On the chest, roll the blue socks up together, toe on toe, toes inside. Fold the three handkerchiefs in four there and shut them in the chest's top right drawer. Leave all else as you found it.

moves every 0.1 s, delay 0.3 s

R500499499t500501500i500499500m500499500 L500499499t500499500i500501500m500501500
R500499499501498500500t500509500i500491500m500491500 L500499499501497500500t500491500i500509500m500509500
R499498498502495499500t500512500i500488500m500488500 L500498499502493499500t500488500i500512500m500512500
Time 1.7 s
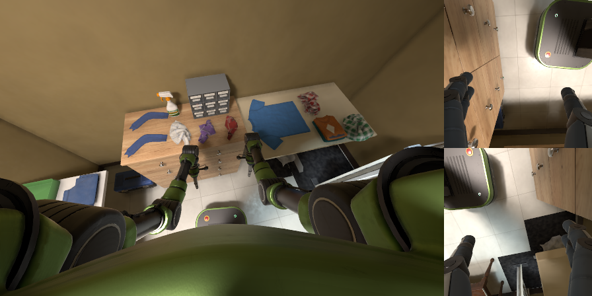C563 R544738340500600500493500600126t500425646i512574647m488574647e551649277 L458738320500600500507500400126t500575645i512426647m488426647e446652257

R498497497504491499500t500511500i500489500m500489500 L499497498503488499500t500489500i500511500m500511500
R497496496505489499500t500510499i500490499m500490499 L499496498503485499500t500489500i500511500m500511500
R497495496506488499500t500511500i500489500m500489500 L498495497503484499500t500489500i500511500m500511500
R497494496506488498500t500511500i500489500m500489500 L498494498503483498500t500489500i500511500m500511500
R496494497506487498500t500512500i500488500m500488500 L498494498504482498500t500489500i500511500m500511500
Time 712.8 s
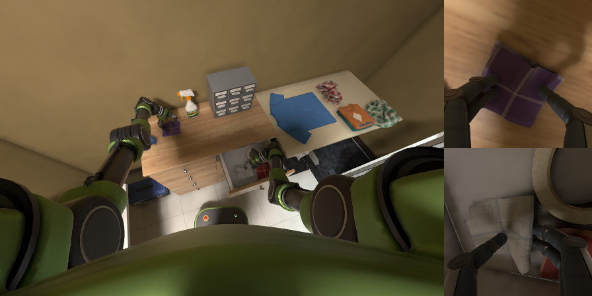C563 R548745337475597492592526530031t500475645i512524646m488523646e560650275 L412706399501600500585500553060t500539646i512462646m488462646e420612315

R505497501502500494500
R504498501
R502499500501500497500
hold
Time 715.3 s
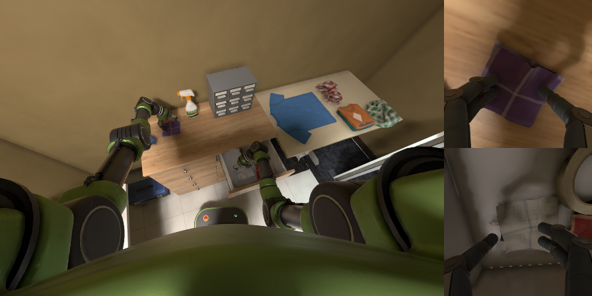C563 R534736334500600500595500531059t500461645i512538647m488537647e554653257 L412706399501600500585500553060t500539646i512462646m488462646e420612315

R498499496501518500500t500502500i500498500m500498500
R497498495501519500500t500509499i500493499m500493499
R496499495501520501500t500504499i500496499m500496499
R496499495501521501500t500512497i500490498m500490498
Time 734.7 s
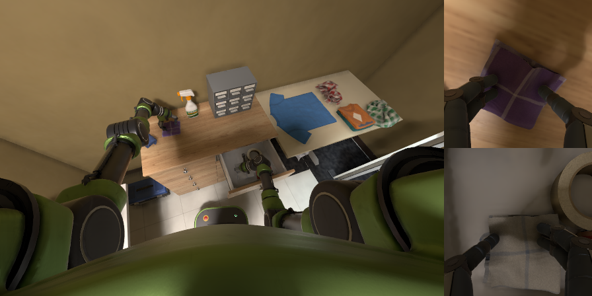C563 R537747339495594534595494529055t500463646i512536646m488536646e554654248 L412707399501600500585500553060t500539646i512462646m488462646e419608318

R495501500504500500500 L509502484500499501500e514552464
R495501500 L511500480
R495501500503501500500t500499500 L513500479
R495501500503501500500 L515500480500499500500i500500501
R494501501503501500500t500498500 L516500481500498500500
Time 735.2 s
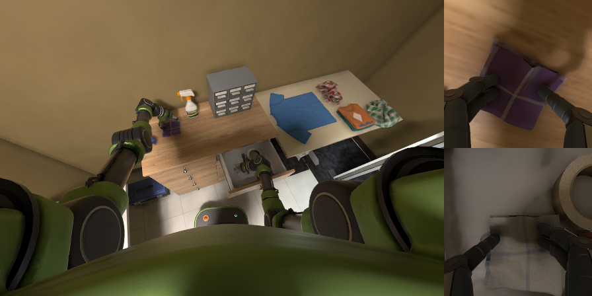C563 R536747339495593536595494529054t500465645i512536646m488536646e554654247 L413707398500600500585500553060t500539646i512462646m488462646e422617312

R494501501503500500500 L517500481
R494501502503500500500t500497500 L518500481
R495501502503500500500 L519500481500498499500
R495501502504500500500 L519500481
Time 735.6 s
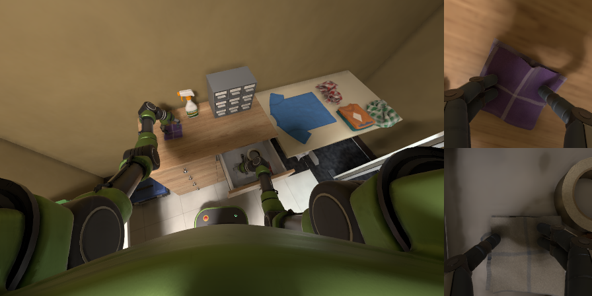C563 R534747340495592539596493528054t500465645i512536646m488536646e554654247 L417707392499600500584500554060t500539646i512462647m488462646e426629302

R495501502504500500500 L520500480
R496501502504501500500t500498501 L520500480500498500500
R496501503504501500500 L520501479
R497501504505501501500 L520501479500498500500
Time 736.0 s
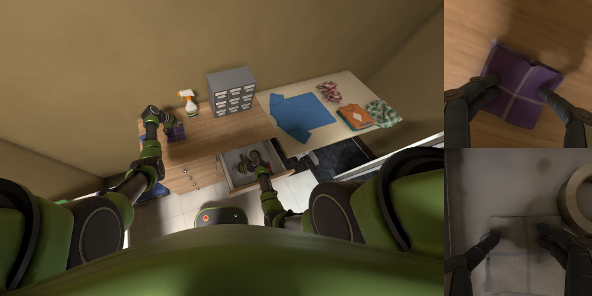C563 R532747341494591542596493528055t500464645i512536646m488536646e554654246 L423707386500600500583500556060t500539646i512462647m488462646e430636294

R497501504505501501500 L520500479500498499500
R497501505505500500500 L520500480500498499500i500501500
R497501505505501500500 L520500480500498499500
R496501506506500500500 L520500480500498500500
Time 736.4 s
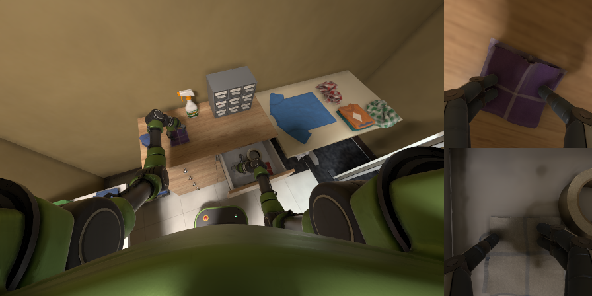C563 R531747342494589545596492527055t500463645i512536646m488536646e554654246 L428707381499600500582500557060t500539646i512462647m488462646e433642286

R497501506506501500500 L520501480500498500500
R497501506506501500500 L520500479500498500500
R497501506505501500500 L520500480500498500500
R497501506505501500500 L520500479500498499500
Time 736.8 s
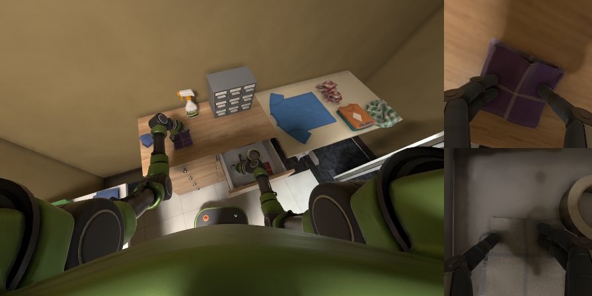C563 R530747344494586551596492526056t500463646i512536646m488536646e554654246 L435707374500600500581500559060t500539646i512462647m488462646e437646279

R497501507505501500500 L519500480500498499500i500500499
R498501507505501500500t500499500 L519500480500498499500
R498501506505501500500t500499500 L519500480500498500500
R498501506505501500500t500501500 L518500480
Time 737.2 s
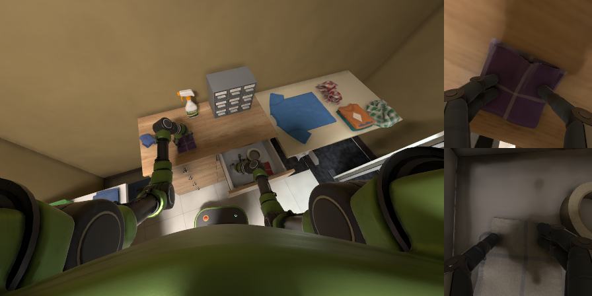C563 R529747346493583555596491525056t500463646i512536646m488536646e554654246 L440707369499600500580500560060t500539646i512462647m488462646e439649272

R497501506505501500500t500501500 L518500481500498500500i500500501
R497501506505501500500 L517500481
R497501506505501500500 L517500482i500500501
R498501506505501500500 L516500482500499500500m500499501
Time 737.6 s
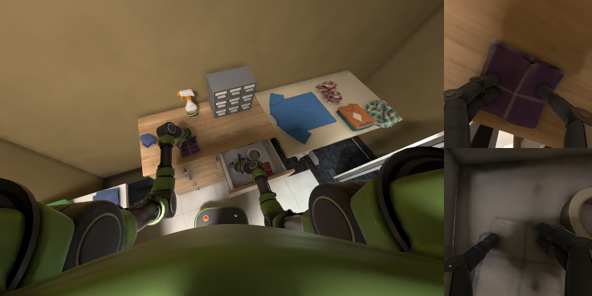C563 R528747348494580560597490524056t500463645i512536646m488536646e554654247 L447707362500600500578500562060t500539646i512462646m488462646e441651265

R498501506505501500500 L515500482
R498501506505501500500 L515500483500499499500
R498501506505500500500 L514500483500498499500
R498501506504500500500 L514500484
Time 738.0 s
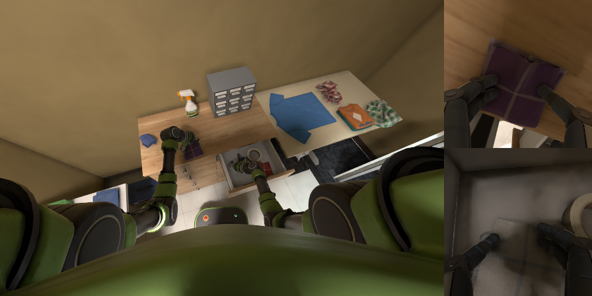C563 R527747350494577563597490522055t500464645i512536646m488536646e554654248 L451707357499600500577500563060t500539646i512462647m488462646e443652259

R498501505504501500500 L513501485
R499501504 L509500489m500500499
Rt500499500
hold
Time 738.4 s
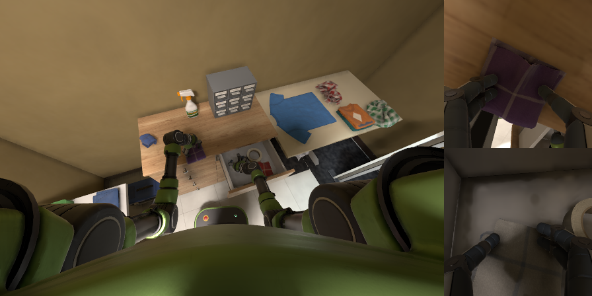C563 R527747353494574567597489521055t500464645i512536646m488536646e554654249 L456707351500600500576500565060t500539646i512462647m488462647e443653253

hold
Rt500499501
hold
hold
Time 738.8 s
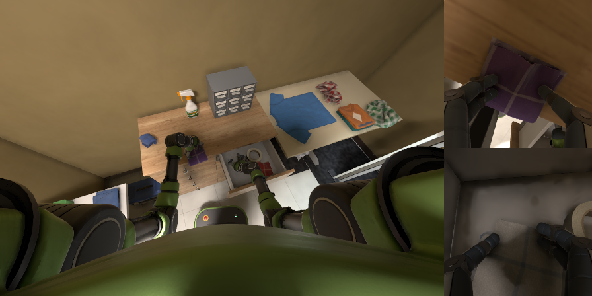C563 R526747354494572569597489520055t500464645i512536646m488536646e554654250 L458707349500600500576500565060t500539646i512462647m488462646e444653251

R498501499500498500500
R497502499500495501500 Li500500499
R496502499501493502500t500498500
R496502499501491501500
R496501499502490501500
R497501500502489500500t500497500 L500500499m500500501
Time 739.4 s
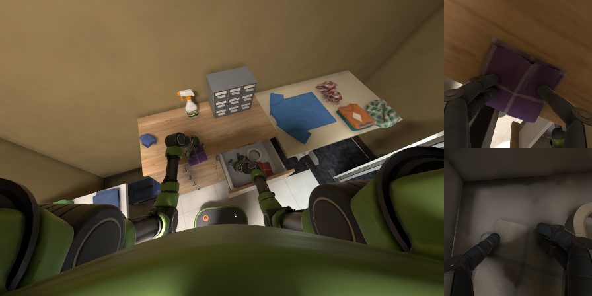C563 R526747354491572569597490523054t500465646i512536646m488536646e554654250 L459707349500600500576500565060t500539646i512462646m488462646e444653251

R498501501502488500500m500500501 Li500500501
R499501502501488500500
R499501502501488500500
R499501502501489500500m500499500 Li500501500
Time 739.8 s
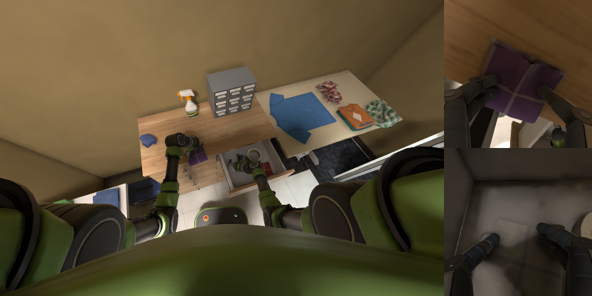C563 R525747354483570569594490533055t500464646i512536646m488536646e553654252 L459707349500600500576500565060t500539646i512462646m488462646e444653251

R499501502502489500500
R500501501502489501500
R500501502502490501500
R500501502502491501500
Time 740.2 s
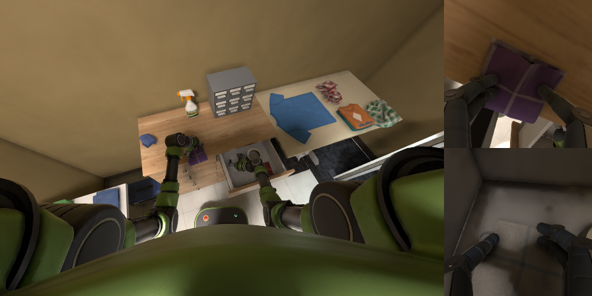C563 R524747355474569568589490544056t500463645i512536646m488536647e554654257 L458707349500600500576500565060t500539646i512462647m488462647e444653251

R500501501501493500500
hold
Rt500499500
Rm500501500
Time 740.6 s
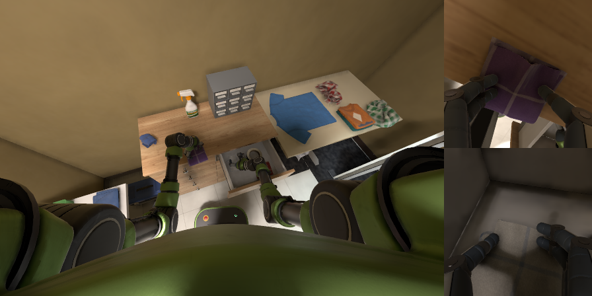C563 R524747356467567566584490553056t500463645i512536646m488535647e554653261 L458707349500600500576500565060t500539646i512462646m488462647e444653251

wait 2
R502492496t500505500i500495500m500495500 L500491500i500500501m500500499
R504483492500500499500 L500481500
R507475487499501497500t500505500m500495500 L497473500
R510471481499502496500t500505500i500496500m500496500 L493470499i500500499
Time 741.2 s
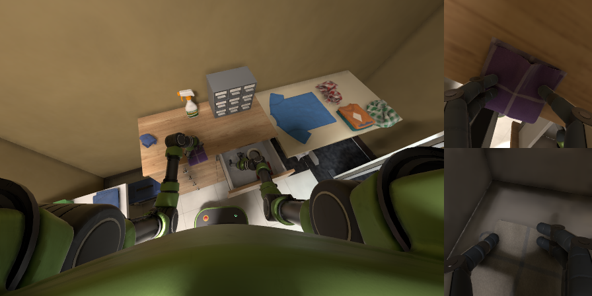C563 R524747356465567565583490555056t500463645i512536646m488535646e554653263 L459707349500600500576500565060t500539646i512462646m488462647e444653251

R512470475498503494500t500505499m500496499 L488470498i500500499
R514470472498503494500t500513497i500490499m500490498 L483472498m500500501
R513470473497502492500t500503500i500498500m500498500 L478475497
R512470475497501491500t500498501m500502501 L475478496500501499500
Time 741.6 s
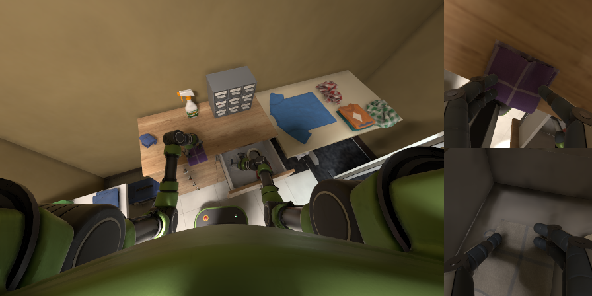C563 R526741352467569565583488555045t500468645i512531646m488530647e554654253 L458701348500600500576500565060t500539646i512462647m488462646e443653251

R510470479497500489500m500504501 L471481495501501499500
R508471481496500489500 L467483493502501498500
R507471483496500488500 L464486492
R506472485496499489500 L461488491502500498500
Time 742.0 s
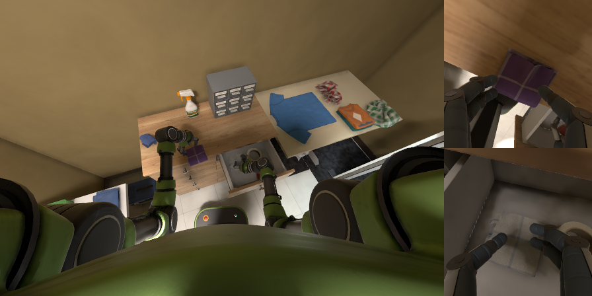C563 R530732345474573563583484553035t500474645i512526646m488526646e553653240 L452693348500600500576499565060t500539646i512462646m488462647e443653252

R505474488497499489500 L461491491
R504477491497499490500 L463494492
R502484494 L473496494501500499500
hold
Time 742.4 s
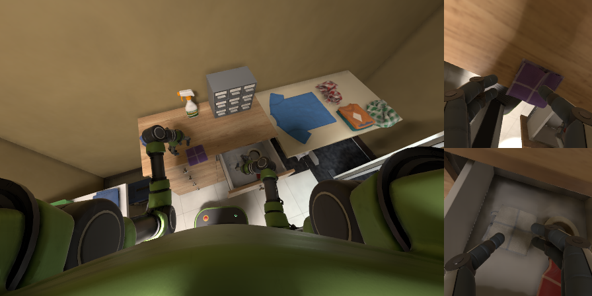C563 R533723339483578560580476554039t500471645i512527646m488528646e553652232 L441688346503600502577496564060t500539646i512462646m488462647e442653251

hold
hold
L500499499
R500499499
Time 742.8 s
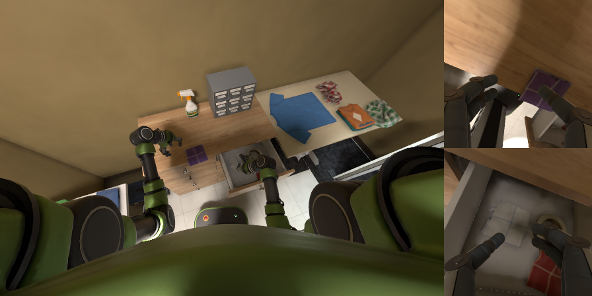C563 R534717337490581558578470556039t500471645i512527646m488528646e554652229 L432687345504600504576494564060t500539646i512462646m488462647e441653251

hold
hold
L500500499
L499500499
R500499499
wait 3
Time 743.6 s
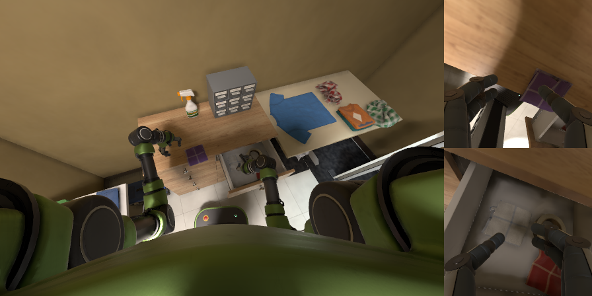C563 R534717336490581558578470556039t500471645i512527646m488528646e554652229 L431687345504600504577494564060t500539646i512462646m488462647e440653251

R499495498500498495500
R499490497501496491500
R498486496501495487500
R497485496501494485500
R496484496501493484500
R494484495501493483500
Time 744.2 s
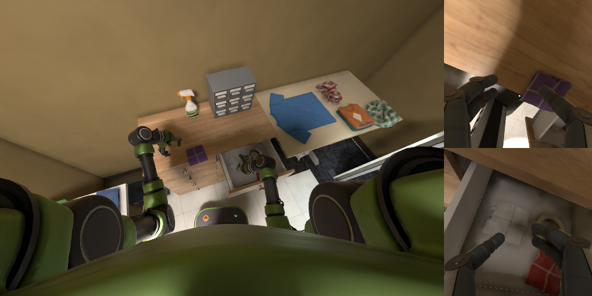C563 R533716336492581558576467557039t500471645i512527646m488528646e554652229 L431687345504600504577494564060t500539646i512462646m488462647e440653251

R493484495501493483500
R492484495501493482500
R491485495501492482500
R490486494501492481500
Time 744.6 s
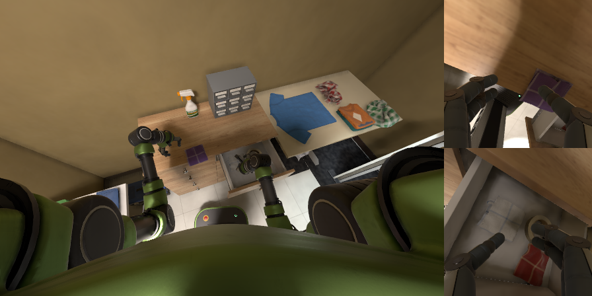C563 R533712335500582558566457561039t500471645i512527646m488528646e557651228 L431687345504600504577494564060t500539646i512462646m488462647e440653251

R488487494502492481500
R487488494502492481500
R487490495502490482500
R487492495503488485500
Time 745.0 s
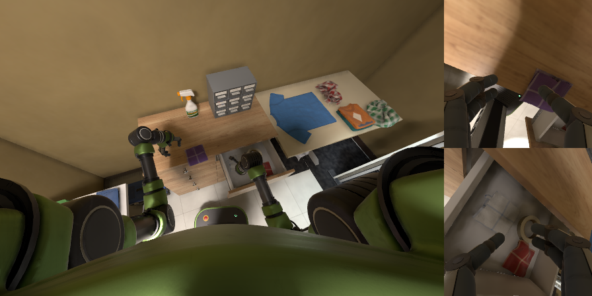C563 R530707334512580559549443566039t500471645i512527646m488528646e560652231 L431687345504600504577494564060t500539646i512462646m488462647e440653251

R486493494504485489500
R484494493506482493500
R482495493507479495500
R480495493507478496500
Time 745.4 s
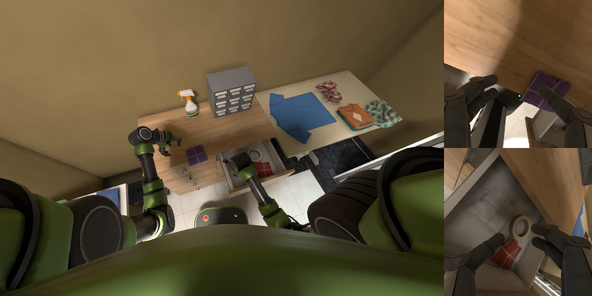C563 R526703332521575563530434569039t500471645i512527646m488528646e562652234 L431687345504600504577494564060t500539646i512462646m488462647e440653251

R477496493507478497500
R475496493507478497500
R473497493507478497500
R472497493507478497500
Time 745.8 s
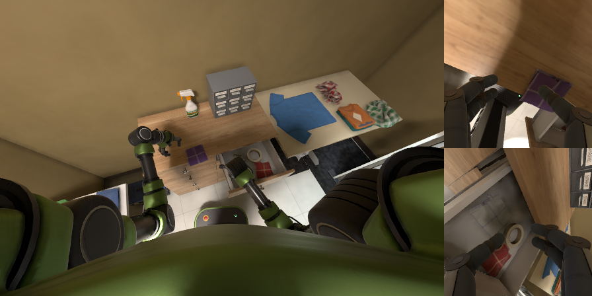C563 R520702331513569571510428568039t500471645i512527646m488528646e566652233 L431687345504600504577494564060t500539646i512462646m488462647e440653251

R470497492506479497500
R469498492506480498500
R465500492507483500500
R462503492508487502500
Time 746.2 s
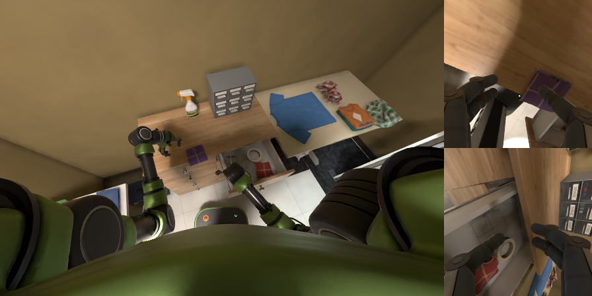C563 R513701329499564577494423564039t500471645i512527646m488528646e569651232 L431687345504600504577494564060t500539646i512462646m488462647e440653251

R457506491508491505500
R454509491507494506500
R453511491507496507500
R452512492507496507500
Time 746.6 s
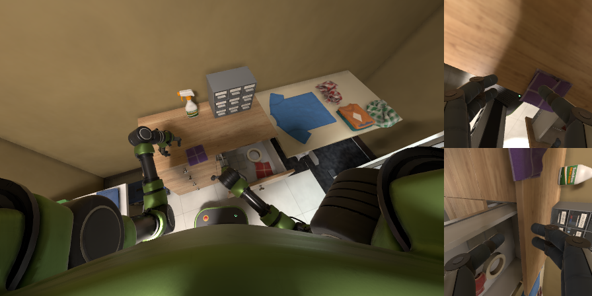C563 R501700327483557580479418554039t500471645i512527646m488528646e571651234 L431687345504600504577494564060t500539646i512462646m488462647e440653252

R453512493507497506500
R453512494508497506500
R456512497508498505500
R460512501508499505500
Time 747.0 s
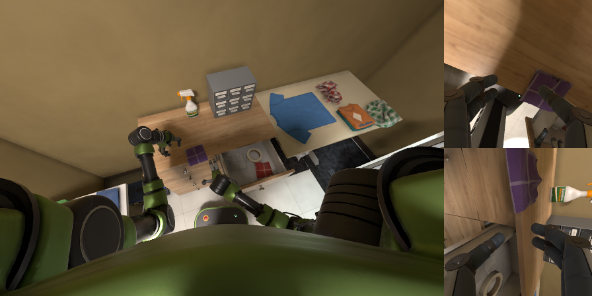C563 R486703325475549583482413546039t500471645i512527646m488528646e569652240 L431687345504600504577494564060t500539646i512462646m488462647e440653251

R467512509507499504500
R476511516506499503500
R485508514505499502500
hold
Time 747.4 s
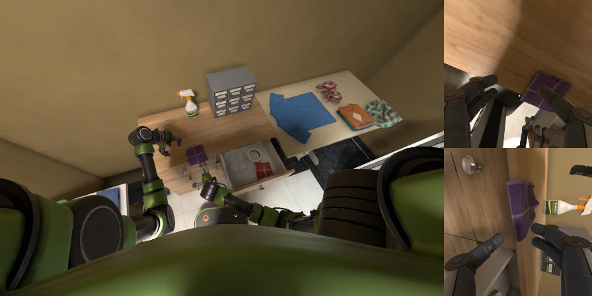C563 R471707324471540587486408538039t500471645i512527646m488528646e562653245 L431687345504600504577494564060t500539646i512462646m488462647e440653251

R498501503
hold
hold
hold
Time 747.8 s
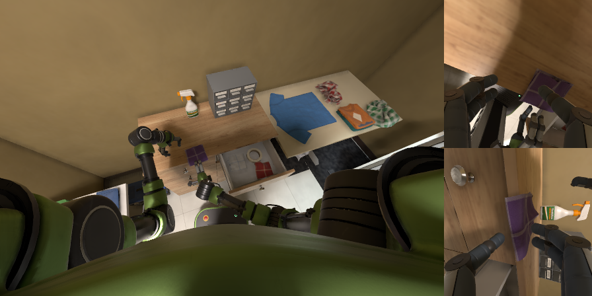C563 R465710328469534589489406532039t500471645i512527646m488528646e556654248 L431687344504600504577494564060t500539646i512462646m488462647e441653251

hold
hold
R501500499
R502500499 L501499499
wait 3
R499502504t500504500i500497500m500496500
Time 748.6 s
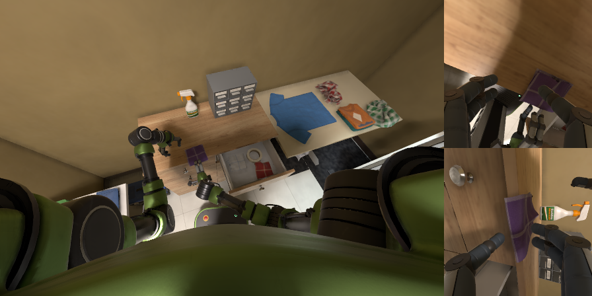C563 R465710329469534589489406532039t500471645i512527646m488528646e556654248 L431687345504600504577494564060t500539646i512462646m488462647e441653251

R497505509t500505500i500496500m500495500
R496506513t500505500
R495506515t500505500i500496500m500495500
R495504514t500505500i500496500m500495500
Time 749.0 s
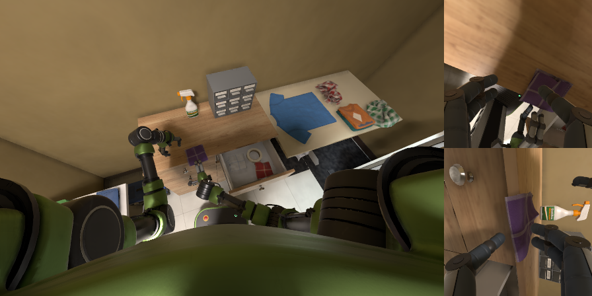C563 R465711329469534589488406532036t500473645i512526646m488526646e556654248 L431687345504600504577494564060t500539646i512462646m488462647e441653251

R496502512t500505500i500496500
R497499509t500505500i500496500m500495500
Rt500505500i500496500m500495500
R500497502t500505500i500496500
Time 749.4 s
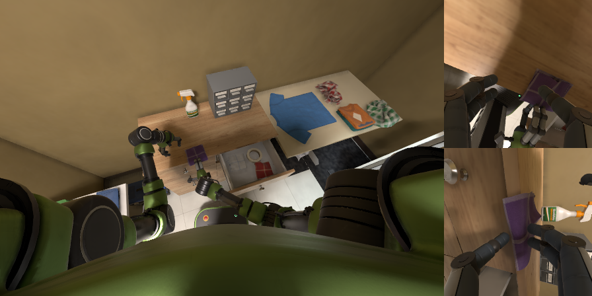C563 R464712334469534589489406532026t500479645i512522646m488521646e552654250 L431687344504600504577494564060t500539646i512462646m488462647e441653251

R501497500t500505500i500496500m500495500
R501496499t500505500i500496500m500495500
R501496498t500505500i500496500m500495500
Rt500506500i500496501m500495500
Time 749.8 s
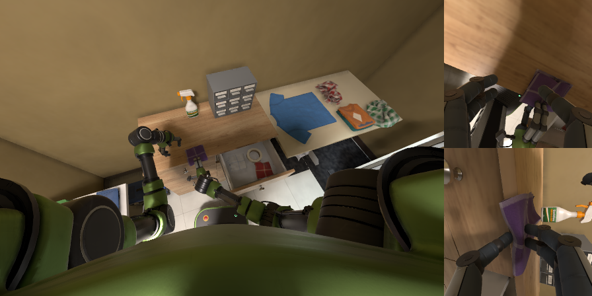C563 R463712336469534589489406532015t500484645i512518646m488516646e551654251 L431687344504600504577494564060t500539646i512462646m488462647e441653251

R501497498t500506500i500496501m500494500
R501498498t500507499i500495500m500494499
R501498498i500494500m500492499
Rt500503498i500493499m500496498
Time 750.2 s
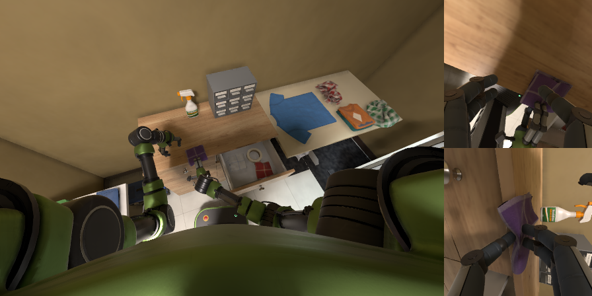C563 R463711336469534589488406532007t500488647i512513647m488512647e551654251 L431687345504600504577494564060t500539646i512462646m488462647e441653251

Ri500492499
Ri500492498m500497498
Ri500492499
Rt500508497i500494497m500495498
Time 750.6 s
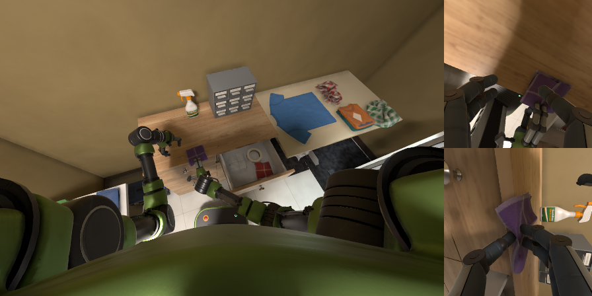C563 R463711335469534589489406532005t500488647i512510648m488511648e552654251 L431687345504600504577494564060t500539646i512462646m488462647e441653251

Rt500516493i500488494m500489496
Rt500523488i500482490m500483492
Rt500524487i500481491m500482492
Ri500482491m500483492
hold
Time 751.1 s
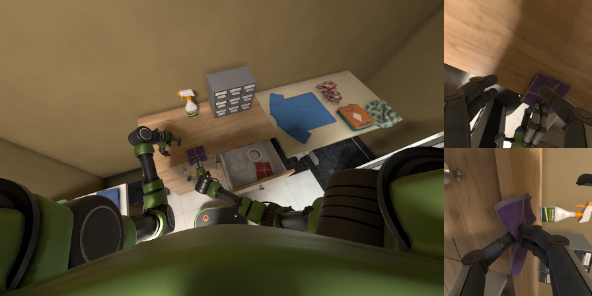C563 R463711335469534589489406532003t500489646i512508648m488510647e552654250 L431687345504600504577494564060t500539646i512462646m488462647e441653251

R500499500499500500500
R500491501497500499500
R500481502494500498500
R500472503491501497500i500483492
R499465505488502497500
